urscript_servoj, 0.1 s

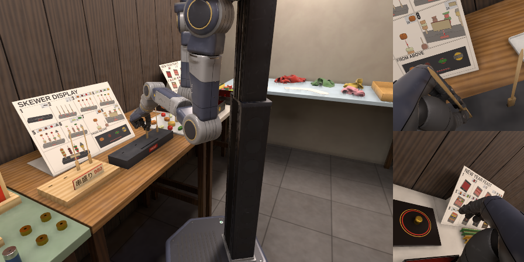R joints 98 3 26 120 45 -87 -47, 41 -560 253, 15 -31 -94, 40 -85 34, 96, tips 15 -12 123, 21 106 124, 4 106 125, -13 107 122, -28 104 102. L joints -36 7 -25 91 -5 -60 43, 299 -168 87, -18 -25 -95, -89 45 5, 0, tips 15 -37 125, 17 -51 125, 7 -45 63, -10 -43 56, -22 -42 51. Torso joints 690. Base. Camera 200 857 497, -12 -91 -39, -99 13 -1
servoj([1.7176, 0.0457, 0.4487, 2.1021, 0.7912, -1.5109, -0.8137]) # right
rq_move(0) # right
set_thumb([0.015, -0.012, 0.123]) # right
set_index([0.021, 0.106, 0.124]) # right
set_middle([0.004, 0.106, 0.125]) # right
set_ring([-0.013, 0.107, 0.122]) # right
set_little([-0.028, 0.104, 0.102]) # right
servoj([-0.6320, 0.1148, -0.4308, 1.5867, -0.0893, -1.0432, 0.7429]) # left
rq_move(255) # left
set_thumb([0.015, -0.037, 0.125]) # left
set_index([0.017, -0.051, 0.125]) # left
set_middle([0.007, -0.045, 0.063]) # left
set_ring([-0.010, -0.043, 0.056]) # left
set_little([-0.022, -0.042, 0.051]) # left
set_torso([0.690])
set_base([0.000, 0.000, 0.0000])

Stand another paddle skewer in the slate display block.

servoj([-0.6317, 0.1132, -0.4307, 1.5794, -0.0899, -1.0338, 0.7435]) # left
set_thumb([0.019, -0.052, 0.119]) # left
set_index([0.018, -0.044, 0.122]) # left
set_base([0.000, 0.000, 0.0001])
